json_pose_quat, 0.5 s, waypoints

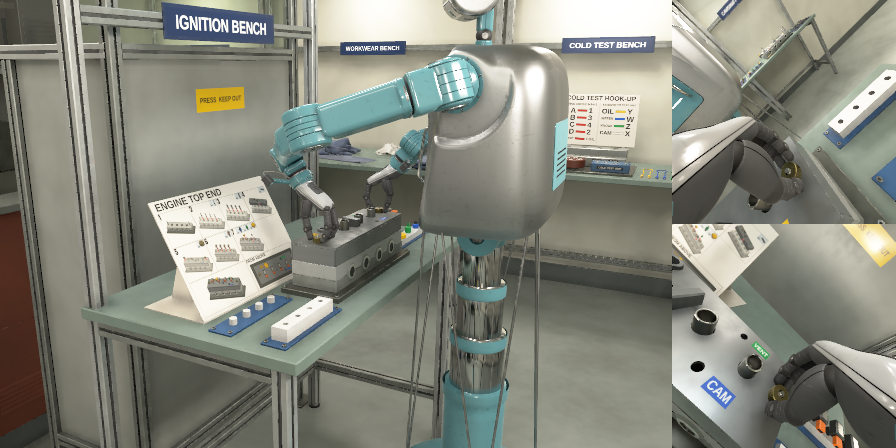R 374 -186 150, 0 -1 -100, 100 4 0, 25, tips 16 26 125, 24 66 125, 6 66 126. L 372 184 152, 0 1 -100, 100 -2 0, 25, tips 16 -25 125, 23 -65 125, 6 -65 125. Base. Camera -382 1492 572, 46 -85 -25, -88 -47 0
{"right": {"position": [0.374, -0.186, 0.150], "rotation": [0.002, 0.694, 0.720, -0.004], "gripper": 0.025, "thumb": [0.016, 0.026, 0.125], "index": [0.024, 0.066, 0.125], "middle": [0.006, 0.066, 0.126]}, "left": {"position": [0.372, 0.184, 0.152], "rotation": [0.001, -0.715, -0.699, -0.004], "gripper": 0.025, "thumb": [0.016, -0.025, 0.125], "index": [0.023, -0.065, 0.125], "middle": [0.006, -0.065, 0.125]}, "base": [0.000, 0.000, 0.000]}

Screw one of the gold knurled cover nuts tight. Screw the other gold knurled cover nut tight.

{"right": {"position": [0.372, -0.186, 0.150], "rotation": [-0.002, 0.300, 0.954, -0.003], "gripper": 0.030, "thumb": [0.015, 0.024, 0.124], "index": [0.024, 0.069, 0.125], "middle": [0.006, 0.069, 0.126]}, "left": {"position": [0.373, 0.183, 0.151], "rotation": [-0.001, -0.323, -0.946, -0.001], "gripper": 0.029, "thumb": [0.015, -0.024, 0.125], "index": [0.024, -0.069, 0.125], "middle": [0.007, -0.069, 0.125]}}
